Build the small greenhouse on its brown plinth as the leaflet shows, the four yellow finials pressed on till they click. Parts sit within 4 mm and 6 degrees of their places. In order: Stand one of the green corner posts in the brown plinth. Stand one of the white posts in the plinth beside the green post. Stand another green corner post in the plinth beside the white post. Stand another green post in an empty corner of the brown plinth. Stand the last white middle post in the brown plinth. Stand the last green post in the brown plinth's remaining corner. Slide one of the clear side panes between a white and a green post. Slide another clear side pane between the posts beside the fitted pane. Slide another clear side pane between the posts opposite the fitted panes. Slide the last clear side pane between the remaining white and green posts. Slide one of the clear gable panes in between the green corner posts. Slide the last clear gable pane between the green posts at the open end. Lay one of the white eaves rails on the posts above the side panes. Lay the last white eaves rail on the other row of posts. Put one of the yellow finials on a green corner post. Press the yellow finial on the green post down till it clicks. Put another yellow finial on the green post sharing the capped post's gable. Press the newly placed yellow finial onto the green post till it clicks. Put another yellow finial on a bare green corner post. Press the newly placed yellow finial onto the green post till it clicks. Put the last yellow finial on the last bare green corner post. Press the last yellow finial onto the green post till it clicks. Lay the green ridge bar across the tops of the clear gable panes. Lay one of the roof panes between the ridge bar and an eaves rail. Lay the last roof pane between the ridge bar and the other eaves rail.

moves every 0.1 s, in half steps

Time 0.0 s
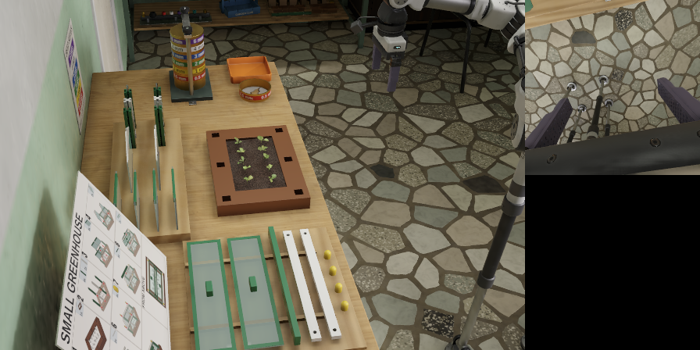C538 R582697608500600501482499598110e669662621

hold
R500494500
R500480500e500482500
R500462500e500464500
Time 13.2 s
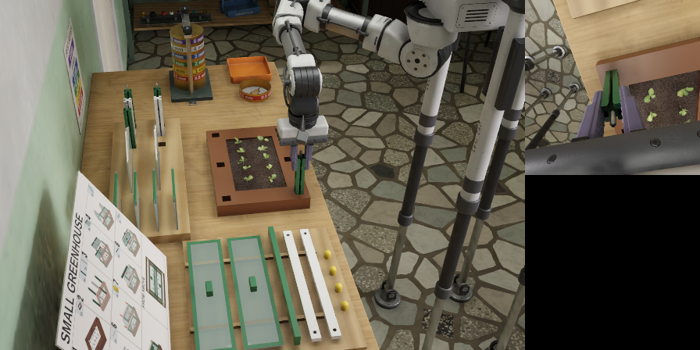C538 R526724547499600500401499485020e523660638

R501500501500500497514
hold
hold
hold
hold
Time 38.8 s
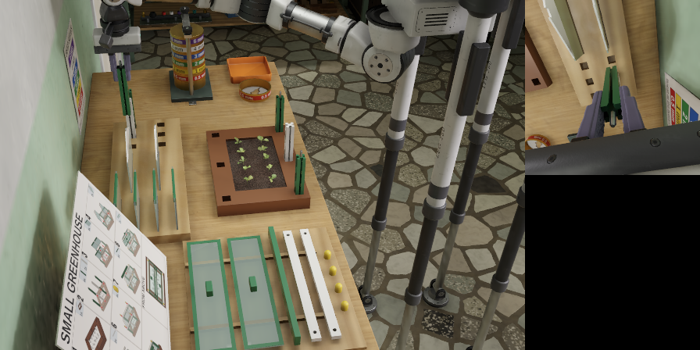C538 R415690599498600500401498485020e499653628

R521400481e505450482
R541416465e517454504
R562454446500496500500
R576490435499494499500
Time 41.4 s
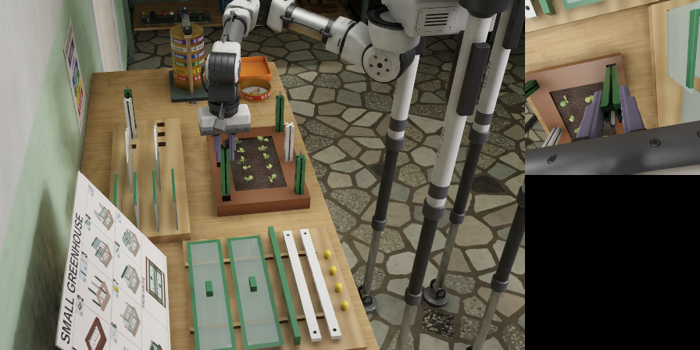C538 R481713541498600499402498482020e499655630

R501514501501506499500
R501520501
R500520500
R500516500
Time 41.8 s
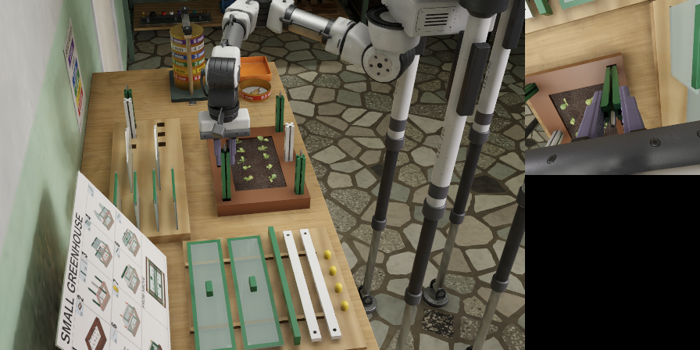C538 R481716541499600500401499485020e499657630

R501516499
R500518500
R499526499500500503500e499506499
R499530499e500504503
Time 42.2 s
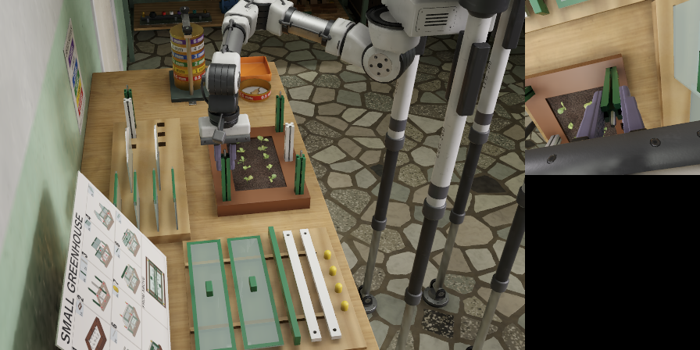C538 R481720541499600500401499485020e499659630

R500528500
R497520500
R499512501
hold
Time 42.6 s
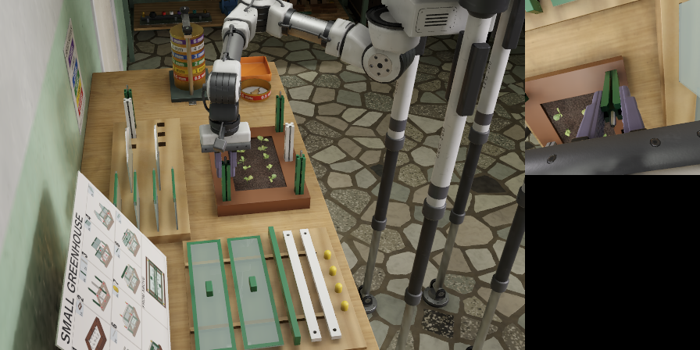C538 R481724541499600500401499485020e498660630

hold
R499502499499500501514
hold
hold
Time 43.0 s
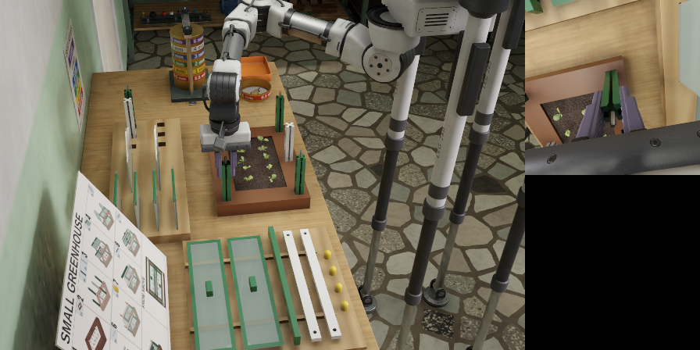C538 R481724541498600499401498485020e498660630

hold
hold
R500500500
R500486500
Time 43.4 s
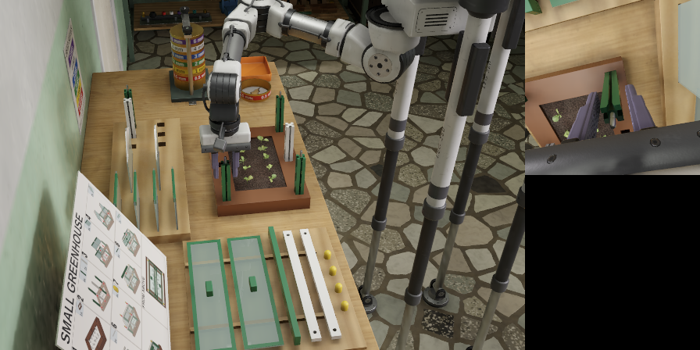C538 R481725541498600499401498485034e498661630

R500464500
R499434501
R497410506e510452499
R479414522501500499504
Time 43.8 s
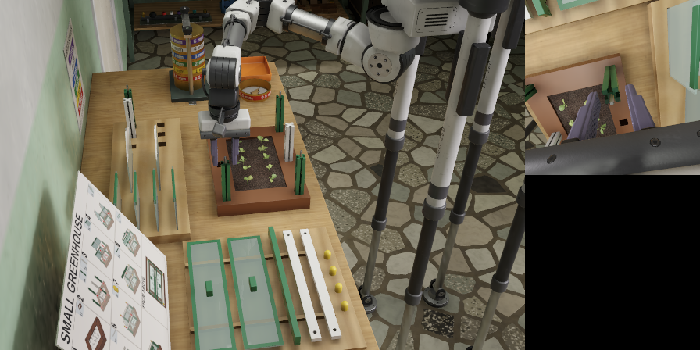C538 R481713541498600499401498485034e500655630

R453440549
R431474572
R422496583501500499500e521508540
R420504584e520508536
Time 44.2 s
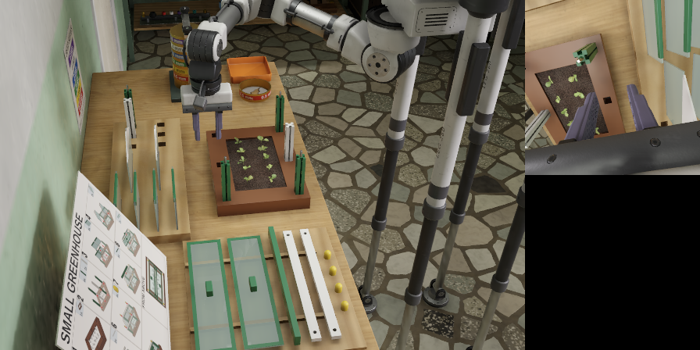C538 R471705551498600500401498485038e504653637

R420506584e517508530
R417508584e514514527
R417508584e512514522
R419508583e509510516
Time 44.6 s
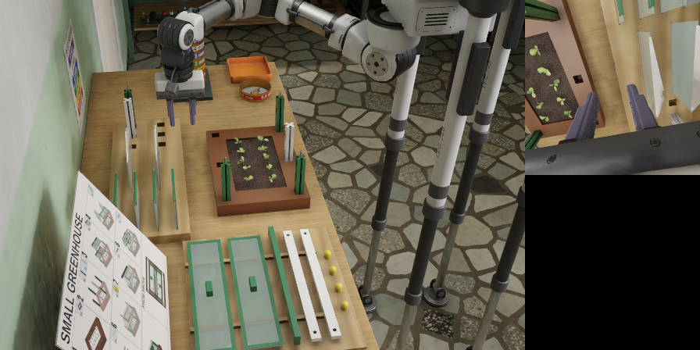C538 R452706570499600500401499485038e507656643

R420508582
R419506583
R419506583
R419506583e491508490
